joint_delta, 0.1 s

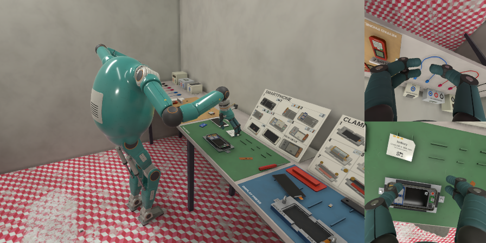R joints -19 65 37 110 69 -85 93, 304 -590 90, 29 -8 -95, -8 -100 5, 89, tips 0 -56 146, 12 50 147, -12 50 147. L joints 38 109 -45 130 -100 44 141, 387 383 116, 37 -9 -92, -5 99 -12, 14, tips 0 16 129, 12 -15 131, -12 -15 131. Torso joints 471. Base. Camera -566 -1218 626, 58 70 -42, 76 -65 -2

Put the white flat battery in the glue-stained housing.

R506501477514484562366483t500507500i500489500m500488500 L500499500500500501500499t500500500i500501500m500501500 B500500500
